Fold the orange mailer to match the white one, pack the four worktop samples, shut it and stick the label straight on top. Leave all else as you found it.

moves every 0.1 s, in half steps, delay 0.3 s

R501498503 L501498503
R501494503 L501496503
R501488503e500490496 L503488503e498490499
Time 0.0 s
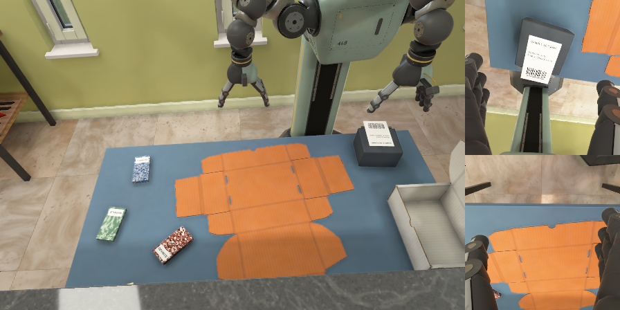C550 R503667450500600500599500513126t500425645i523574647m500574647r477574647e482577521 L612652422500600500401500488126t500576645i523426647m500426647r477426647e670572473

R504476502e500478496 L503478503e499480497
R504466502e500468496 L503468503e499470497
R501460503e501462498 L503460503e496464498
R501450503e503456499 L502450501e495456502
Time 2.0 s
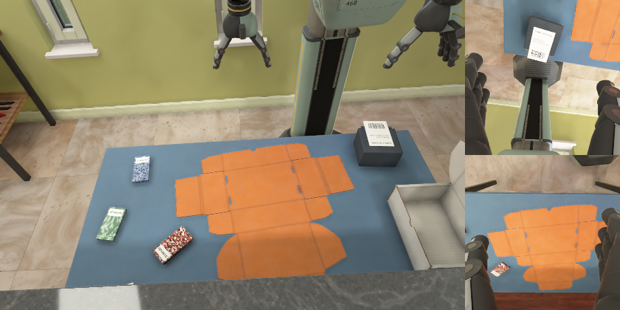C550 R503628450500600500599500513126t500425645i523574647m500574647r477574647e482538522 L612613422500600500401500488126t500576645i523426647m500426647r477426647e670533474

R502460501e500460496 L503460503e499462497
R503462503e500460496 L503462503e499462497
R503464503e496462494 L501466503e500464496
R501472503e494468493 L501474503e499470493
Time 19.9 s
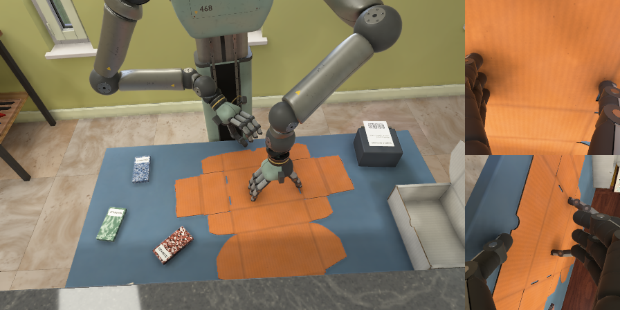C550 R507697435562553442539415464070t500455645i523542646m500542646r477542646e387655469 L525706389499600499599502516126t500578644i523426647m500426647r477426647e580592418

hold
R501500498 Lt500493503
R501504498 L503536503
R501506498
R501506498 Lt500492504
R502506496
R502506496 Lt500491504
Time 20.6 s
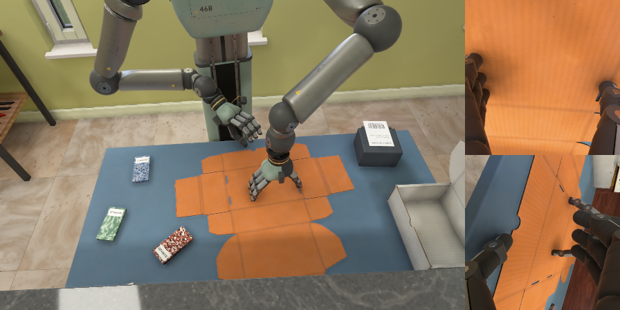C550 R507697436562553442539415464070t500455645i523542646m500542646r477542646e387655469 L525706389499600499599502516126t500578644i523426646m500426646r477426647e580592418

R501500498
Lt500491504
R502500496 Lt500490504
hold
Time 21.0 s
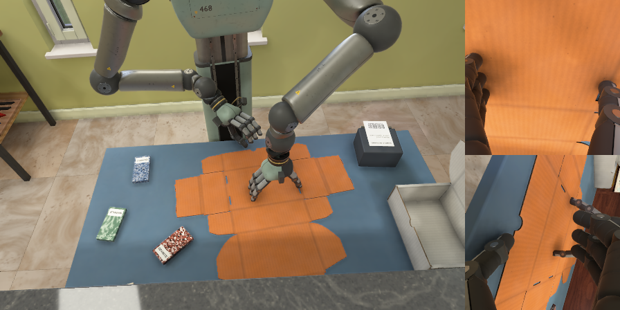C550 R507698436562553442539415464069t500456645i523542646m500542646r477542646e387655469 L525706389499600499599501516126t500577644i523426646m500426646r477426646e580592418

Lt500490504i500500501
hold
Lt500489504
R501500494
R502500490t500498500 Li500501500
R502500490t500499500 Lt500489504m500501501r500501501
R502500490 Li500502500
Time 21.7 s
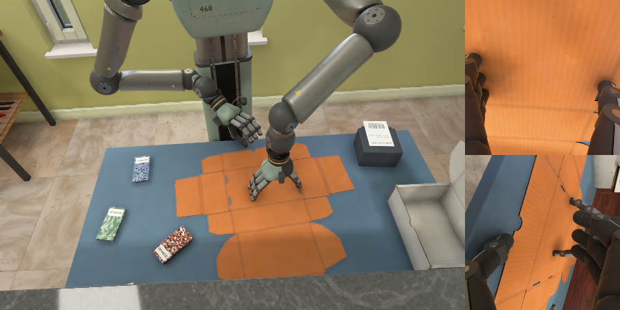C550 R507698435562553442539415464069t500456645i523542646m500542646r477542646e387655469 L525706389499600499599501516126t500577645i523425647m500425646r477425646e580592418

R500502489
R500502489 Li500502501
R501500487 Lt500488504
R503500488 Lm500502501
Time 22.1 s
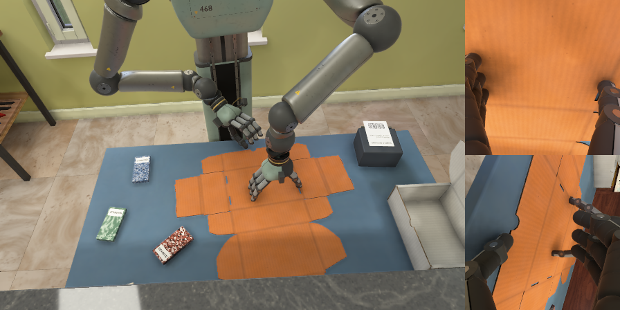C550 R507698434562553442539415464069t500456645i523542646m500542646r477542646e387655468 L525706389499600499599501516126t500577644i523425646m500425646r477425647e580592418

R502500496 Li500503501r500502501
Lt500488505
R501502498 Lt500487505
hold
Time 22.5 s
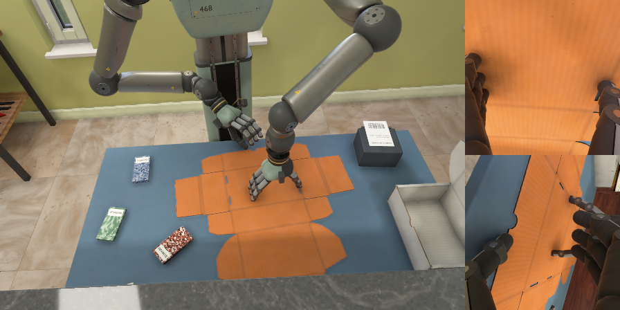C550 R507698433562553442539415464070t500455645i523542646m500542646r477542646e387655467 L525706389499600499599501516126t500577644i523425646m500425646r477425647e580592418

Li500503502m500502501
hold
Lt500486505m500503501
R501500492
R503500484 Li500504501r500502500
R504498482
R503492479 Lt500485505r500503500
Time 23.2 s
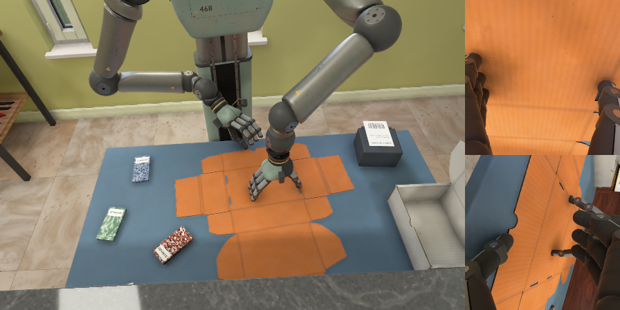C550 R507698433562553442539415464069t500456645i523542646m500542646r477542646e387654467 L525706389499600499599501516126t500577644i523425647m500425647r477425647e580592418

R502486477 Lt500485506
R500482476
R497476472t500506500 Li500505502r500502502
R495474467t500508500 Lt500485505
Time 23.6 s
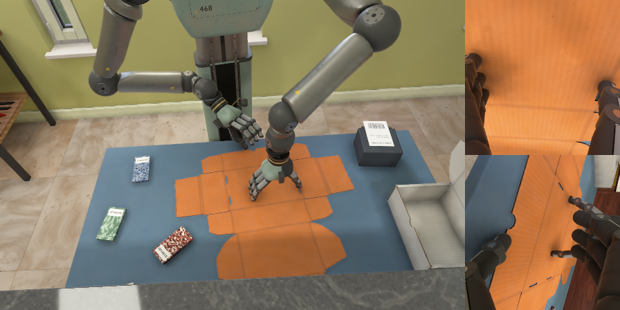C550 R508697432562554443539416463074t500451645i523542646m500542646r477542646e387654466 L525706389499600499599501516126t500577644i523425646m500425646r477426646e579592418

R496470465t500510501 Lt500485505m500504501r500503502
R498468464t500512501 L501538507
R502468460t500513501 Lt500485505i500506503m500505502
R504470456t500515500
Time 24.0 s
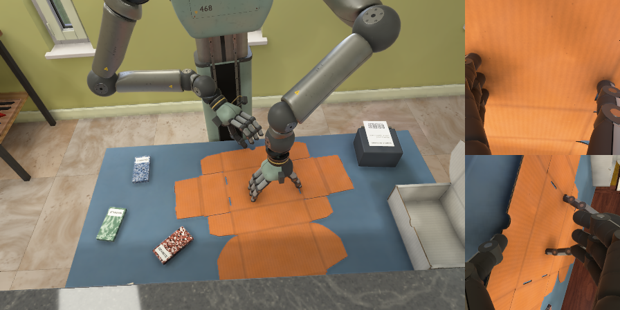C550 R507692430562555444539416462077t500448644i523542646m500542646r477542646e386653465 L525706388500600499598501518126t500576645i523425646m500425646r477425646e579592418

R503480458t500516500
R503494464t500515500 L501540507i500507503r500504501
Rt500512500
Rt500507501
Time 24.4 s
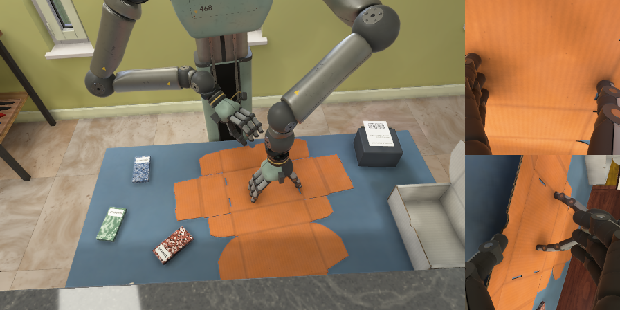C550 R507685427562556444539417461073t500452644i523543646m500543646r477543646e386652462 L525706388500600498598501518126t500576645i523425646m500425646r477425646e579592418

Rt500502501 Lt500484505m500505502
R508504492t500497502 Li500507502r500504502
R510494513t500493502
R509490534t500491501e515516531
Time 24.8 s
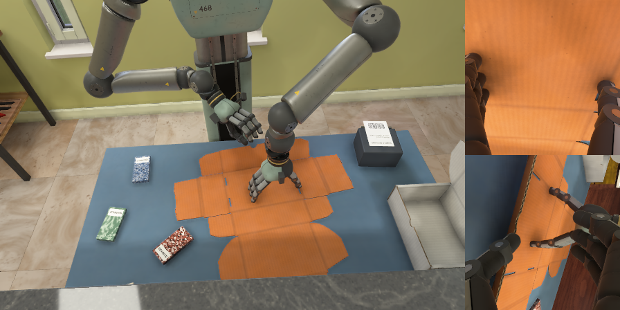C550 R506684424561555443540416462058t500467644i523543646m500543646r477543646e385652461 L525706388499600499598501518126t500577645i523425647m500426646r477426646e579592418

R501514546t500492500e509512534 L503540508t500483506
R497546542e501506529 Li500507503
R496562529e498500519 L503538508t500482506
R498560514t500497500e499500508
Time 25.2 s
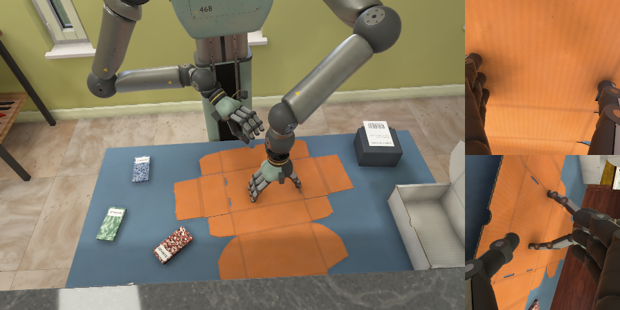C550 R508683429562553442539415464064t500461645i523543646m500543646r477543646e387655466 L525706388499600499598501518126t500577644i523425646m500426646r477426646e579592418

R499544502t500498500 Li500508503
R501526492
R504512482 Lt500482506
R501502472 Lm500505503
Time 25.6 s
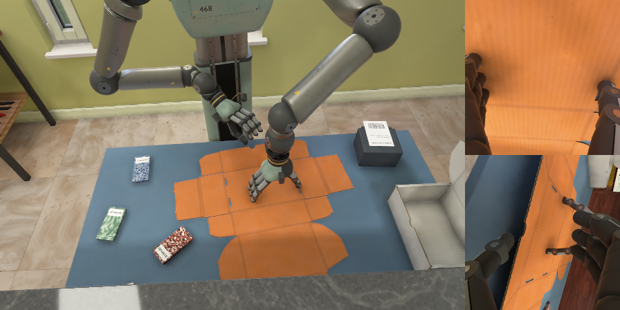C550 R507695435562553442539415464069t500456645i523543646m500543646r477543646e387655469 L525706388499600499598501518126t500577644i523425646m500426646r477426646e580592418

R485496460
R467488455 Lt500481506
R457470459
R456454461 Li500509503m500506502
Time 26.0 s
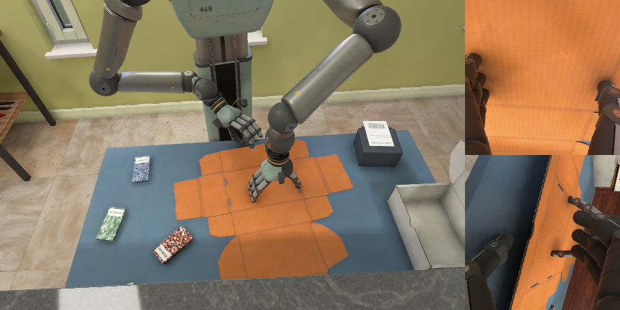C550 R507697431562553442539415464070t500456645i523543646m500543646r477543646e385653466 L525706388499600499598501518126t500576645i523425646m500426647r477426647e579592418

R465452456e459454464
R477456444
R492468433t500503500 Lt500481506m500506502
R505482428 Lr500505502
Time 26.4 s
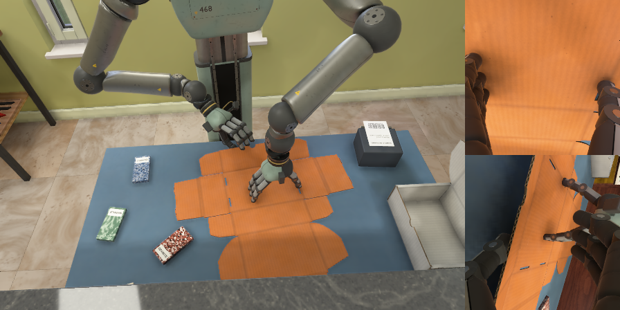C550 R497690422562553442539415464072t500454645i523543646m500543646r477543646e376644459 L525706388499600499598501518126t500576645i523426646m500425647r477426647e580592418

R509498430t500505500
R508510436 Lt500480506
R508518447t500504500 Lm500507502
R507518459t500504500
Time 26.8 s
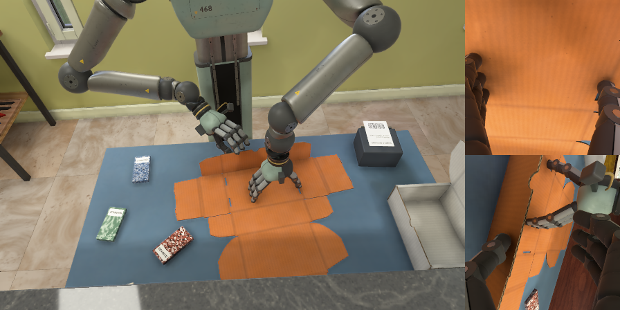C550 R496684409562553442539415464072t500453645i523543646m500543646r477543646e374639451 L525706388499600499598501518126t500576645i523425646m500425647r477426647e579592418

R506516472t500504500 Li500510504
R504512482
hold
R504506491
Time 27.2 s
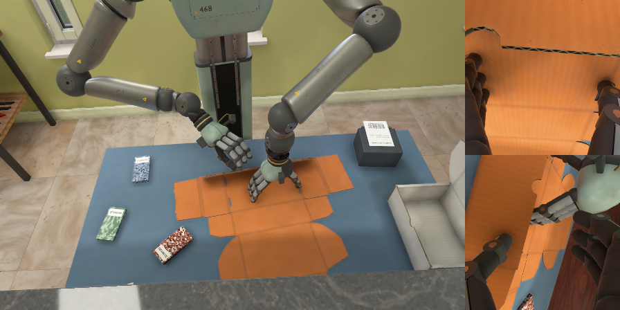C550 R497687400562553442539415464070t500456645i523543646m500543646r477543646e375638447 L525706388499600499598501518126t500576645i523426646m500426646r477426647e580592418

Lt500479507
hold
R502502495t500501500
R501492507
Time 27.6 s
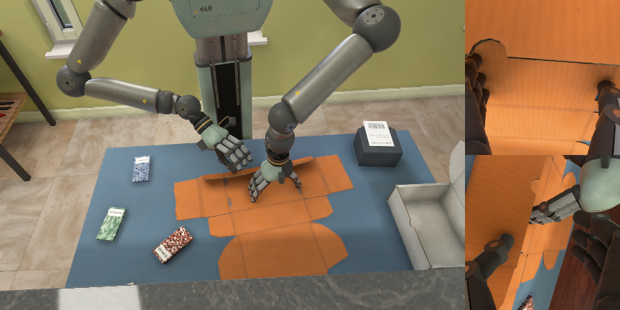C550 R497688400562554442539416463069t500457645i523543646m500543646r477543646e375638447 L525706388499600499598501518126t500576645i523426647m500426646r477426647e579592418

R498482523e494498508
R497480547t500500501e492502518
R494488559
R493502565t500499500 Lt500479506i500510503
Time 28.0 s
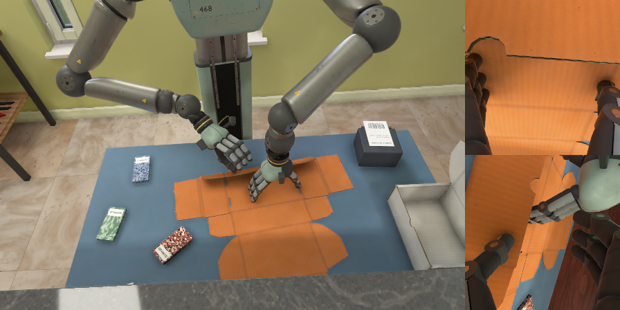C550 R497686401562553442539415464068t500457645i523543646m500543646r477543646e374638447 L525706388499600499598501518126t500576645i523426647m500426646r477426647e580592418

R484514561t500499500
R450520548502494501500 Lt500478506m500507503
R414522532501488503500t500499500
R393516510503486503500 Li500511504
